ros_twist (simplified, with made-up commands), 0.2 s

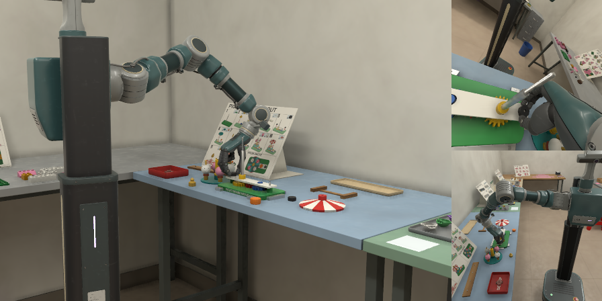R 157 -564 57, 0 -1 -100, 14 99 -1, 19, tips 15 30 124, 24 64 125, 7 64 125, -10 41 57, -21 41 52. Base. Camera -1556 307 424, 89 -44 -15, -44 -90 0

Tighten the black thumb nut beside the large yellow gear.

twist: {linear: {x: -0.003, y: -0.002, z: -0.001}, angular: {x: 0.00, y: -0.01, z: -2.12}}
gripper: {position: 0.004}
thumb: {thumb_x: 0.000, thumb_y: 0.000, thumb_z: 0.000}
index: {index_x: 0.000, index_y: 0.000, index_z: 0.000}
middle: {middle_x: 0.000, middle_y: -0.005, middle_z: -0.001}
ring: {ring_x: 0.000, ring_y: 0.000, ring_z: 0.000}
little: {little_x: 0.000, little_y: 0.000, little_z: 0.000}
cmd_vel: {linear: {x: 0.000, y: 0.000}, angular: {z: 0.00}}
